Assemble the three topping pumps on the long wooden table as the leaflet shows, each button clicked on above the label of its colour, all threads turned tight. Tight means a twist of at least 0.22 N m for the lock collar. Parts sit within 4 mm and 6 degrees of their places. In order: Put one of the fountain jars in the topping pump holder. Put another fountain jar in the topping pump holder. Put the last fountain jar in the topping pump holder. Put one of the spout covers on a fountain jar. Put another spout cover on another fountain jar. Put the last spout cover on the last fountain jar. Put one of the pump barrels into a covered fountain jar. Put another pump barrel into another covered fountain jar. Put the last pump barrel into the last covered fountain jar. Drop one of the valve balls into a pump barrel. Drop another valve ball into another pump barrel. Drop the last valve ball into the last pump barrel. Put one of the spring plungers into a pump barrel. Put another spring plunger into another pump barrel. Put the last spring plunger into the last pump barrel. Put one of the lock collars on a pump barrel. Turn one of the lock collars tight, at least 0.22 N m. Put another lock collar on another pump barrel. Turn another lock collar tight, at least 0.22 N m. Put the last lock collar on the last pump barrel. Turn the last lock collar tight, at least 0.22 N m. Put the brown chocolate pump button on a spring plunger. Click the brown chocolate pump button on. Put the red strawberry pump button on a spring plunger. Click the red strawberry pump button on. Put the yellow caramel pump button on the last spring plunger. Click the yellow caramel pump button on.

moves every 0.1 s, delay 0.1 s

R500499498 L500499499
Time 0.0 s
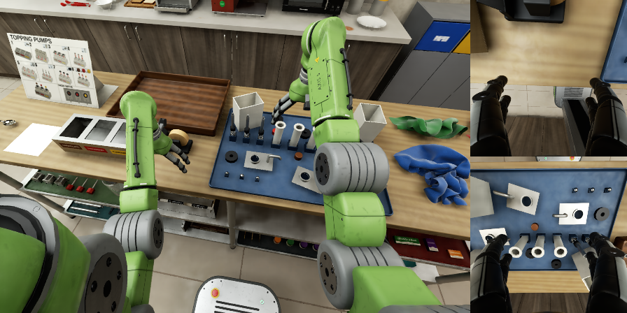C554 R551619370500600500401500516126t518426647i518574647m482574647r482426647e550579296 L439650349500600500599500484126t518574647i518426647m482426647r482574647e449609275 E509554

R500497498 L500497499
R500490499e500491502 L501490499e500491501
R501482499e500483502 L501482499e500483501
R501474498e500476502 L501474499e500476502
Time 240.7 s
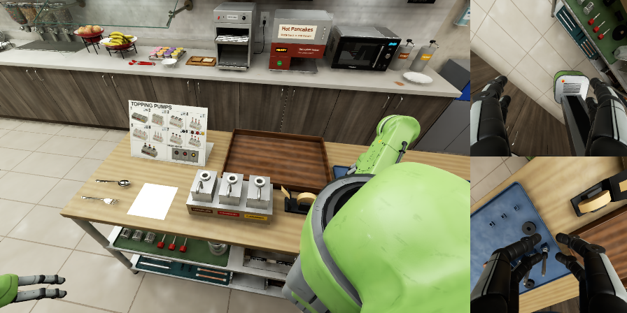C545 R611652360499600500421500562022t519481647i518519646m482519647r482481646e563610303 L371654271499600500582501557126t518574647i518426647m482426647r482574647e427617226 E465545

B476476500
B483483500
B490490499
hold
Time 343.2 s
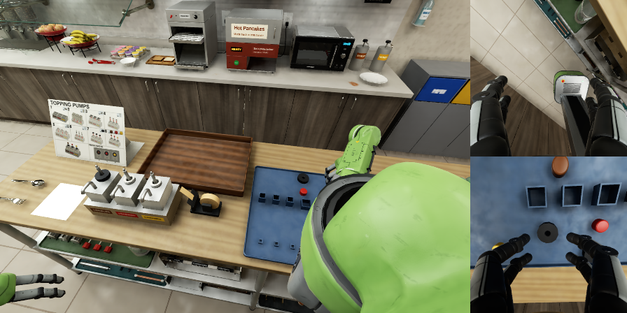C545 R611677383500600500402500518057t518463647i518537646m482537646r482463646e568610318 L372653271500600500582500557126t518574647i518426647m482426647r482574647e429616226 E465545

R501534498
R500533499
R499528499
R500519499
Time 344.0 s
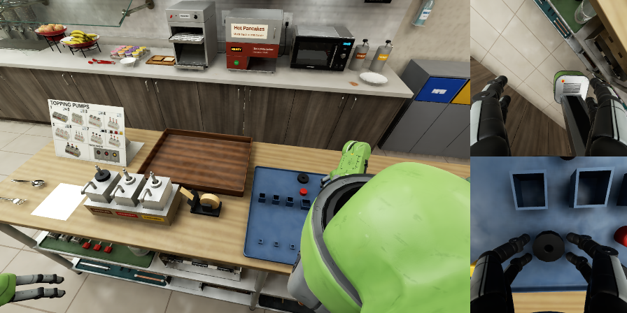C545 R611695383500600500402500518057t518463647i518537646m482537646r482463646e570613320 L372653271500600500582500557126t518574647i518426647m482426647r482574647e429616226 E465545

hold
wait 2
R499499498t500506500i500495500m500495500r500505500
Rt500511500i500489500m500489500r500511500
Rt500512500i500488500m500488500r500512500
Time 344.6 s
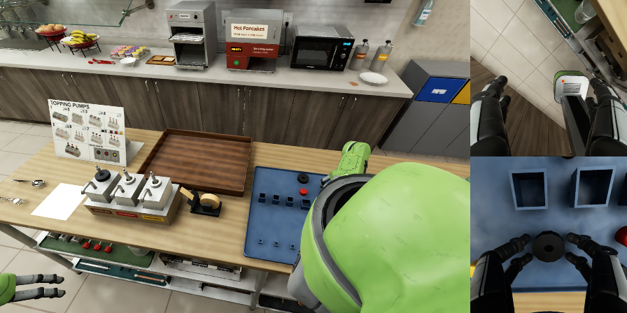C545 R611695383500600500402500518048t518468647i518533647m482533646r482467646e570613320 L372653271500600500582500557126t518574647i518426647m482426647r482574647e429616226 E465545

Rt500505500i500489500m500489500r500511500
Ri500499500m500499500r500504500
Rt500506499i500494499m500494499r500505499
Rt500516495i500481493m500481494r500518494
Rt500524491i500468487m500468487r500530488
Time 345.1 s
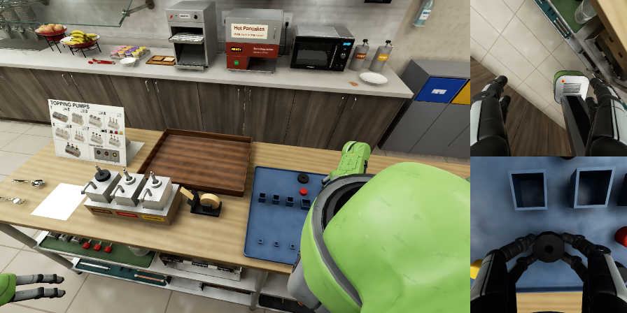C545 R611695383500600500402500518037t518474647i518527647m482528647r482474646e570613320 L372653271500600500582500557126t518574647i518426647m482426647r482574647e429616226 E465545

Rt500525490i500465485m500466485r500533486
Ri500466485
R500493499m500467486
R500482499
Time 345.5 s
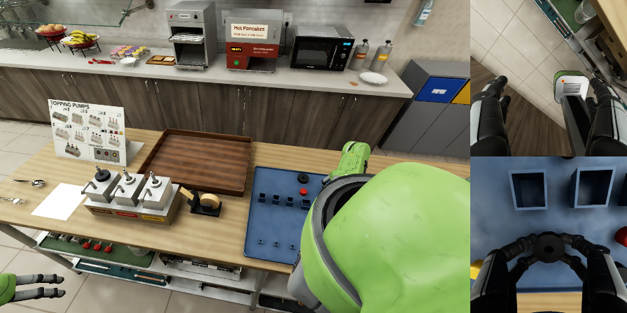C545 R611695383500600500402500518034t519476646i518525646m482526646r482475646e570613320 L372653271500600500582500557126t518574647i518426647m482426647r482574647e429616226 E465545

R500469499
R500457498
R499447498
R499441498
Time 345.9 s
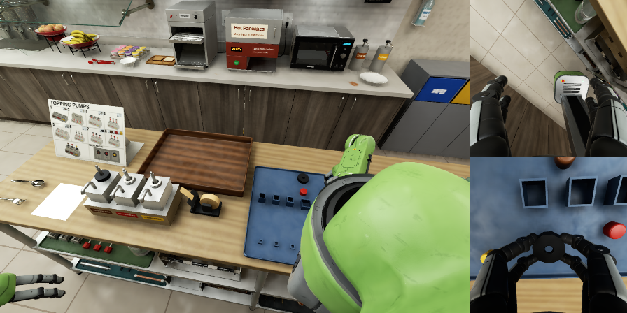C545 R611682383500600500402500518034t519476646i518525646m482526646r482475646e568610318 L372653271500600500582500557126t518574647i518426647m482426647r482574647e429616226 E465545

R500439499
R500438499
R500439499
R500442498
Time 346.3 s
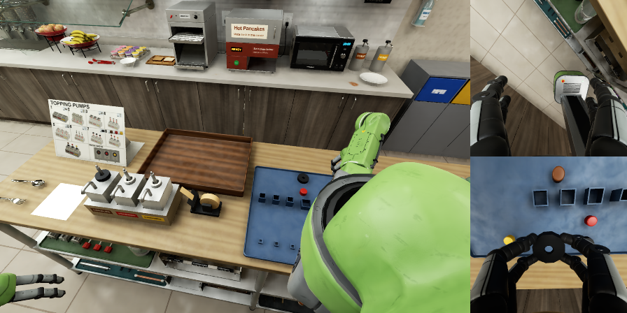C545 R611657383501600501402500518034t519476646i518525646m482526646r482475646e569601318 L372653271500600500582500557126t518574647i518426647m482426647r482574647e429616226 E465545

R500450498
R500459499
R499471499
R499481499500499500500
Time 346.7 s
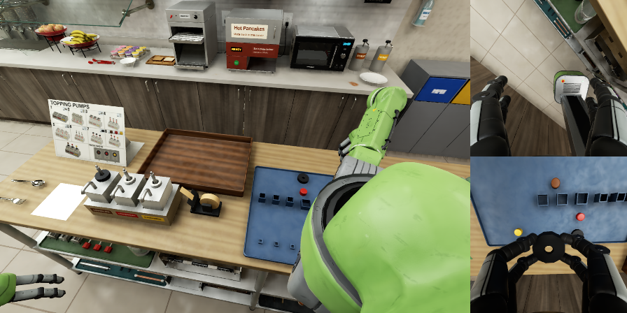C545 R611639383500600500402500518034t519476646i518525646m482526646r482475646e569591320 L372653271500600500582500557126t518574647i518426647m482426647r482574647e429616226 E465545

R500489498
R500494498
Re500494501
hold
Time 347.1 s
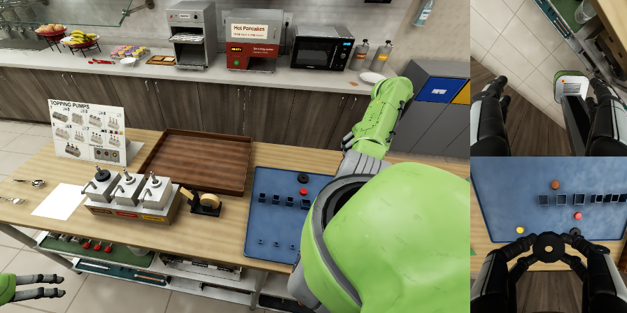C545 R611635383500600500401500517034t519476646i518525646m482526646r482475646e569588319 L372653271500600500582500557126t518574647i518426647m482426647r482574647e429616226 E465545

hold
hold
hold
B501501500
